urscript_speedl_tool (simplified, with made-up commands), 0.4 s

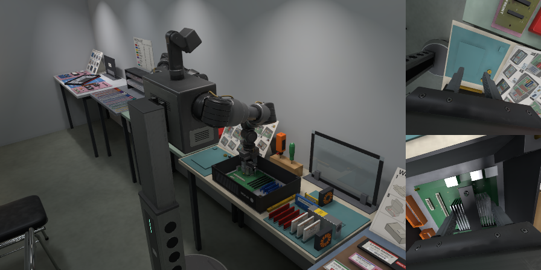R 199 1002 1686, 0 100 0, 83 0 56, 70. L -64 823 1916, 0 100 0, 78 0 62, 43. Base. Camera 1054, -3 42 91, 100 7 0

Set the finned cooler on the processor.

right: speedl(in_tool([0.000, 0.001, 0.003, 0.00, 0.00, 0.00]), a=5)
right: rq_move(58)
left: speedl(in_tool([0.000, 0.000, 0.000, 0.00, 0.00, 0.00]), a=5)
left: rq_move(155)
set_base([0.000, 0.000, 0.000])
